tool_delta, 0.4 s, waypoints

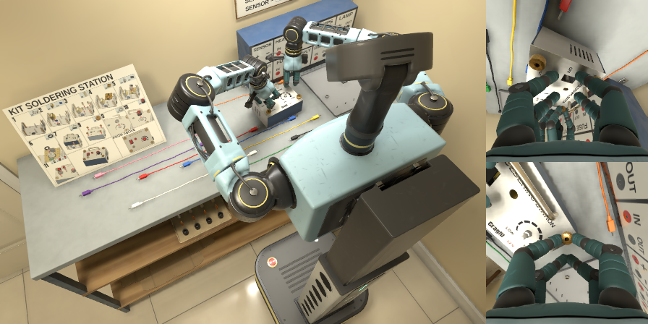R 137 879 931, -1 100 -6, 2 6 100, 10, tips 17 -13 130, 19 13 129, -19 5 129, -19 -5 130. L 41 871 838, 21 93 30, -82 0 57, 22, tips 19 19 131, 19 -19 131, -19 -19 131, -19 19 131. Base. Camera 963, -4 84 54, 100 5 0

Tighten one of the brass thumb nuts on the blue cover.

R501499500502500516490t502526485i500463474m500465470r500536470 L506501513500500500515t501508502i500493503m500500500r500500500 B500500500
